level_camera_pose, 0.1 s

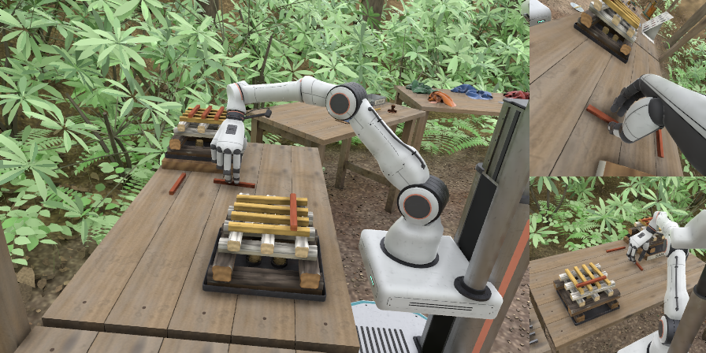R -71 561 1195, 1 100 1, -16 1 -99, 23, tips 21 44 176, 33 89 178, 9 89 178, -14 57 94, -30 55 84. Base. Camera 600, 3 42 91, 100 -6 0
R482640549501600501484501401023t500500500i500500500m500500500r500500500l500500500 B500500500

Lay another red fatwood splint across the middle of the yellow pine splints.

R482644549501600501484501401023m500499500l501500500
